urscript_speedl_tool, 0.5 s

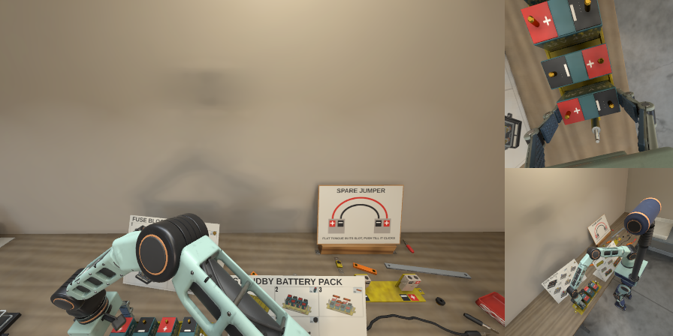R -432 730 237, -1 100 -1, 1 -1 -100, 110. Base. Camera 797, 0 44 90, 100 0 0

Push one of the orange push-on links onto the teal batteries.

speedl(in_tool([0.000, 0.000, 0.003, 0.00, 0.01, 0.00]), a=5)
rq_move(15)
set_base([0.000, 0.000, 0.000])
